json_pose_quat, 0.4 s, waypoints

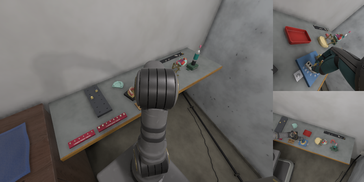R 344 -328 51, 0 -1 -100, 24 -97 1, 4, tips 13 28 105, 14 50 105, 6 38 53. Base. Head -39 48. Camera 1 108 608, 52 -43 -74, -63 -78 0
{"arm": {"position": [0.344, -0.328, 0.051], "rotation": [0.005, 0.993, 0.121, 0.001], "gripper": 0.004, "thumb": [0.013, 0.028, 0.105], "index": [0.014, 0.050, 0.105], "middle": [0.006, 0.038, 0.053]}, "base": [0.000, 0.000, 0.000], "head": [-0.682, 0.830]}

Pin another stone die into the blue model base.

{"arm": {"position": [0.343, -0.329, 0.045], "rotation": [0.005, 0.993, 0.122, 0.001], "gripper": 0.000, "thumb": [0.015, 0.037, 0.103], "index": [0.015, 0.042, 0.102], "middle": [0.006, 0.038, 0.052]}}
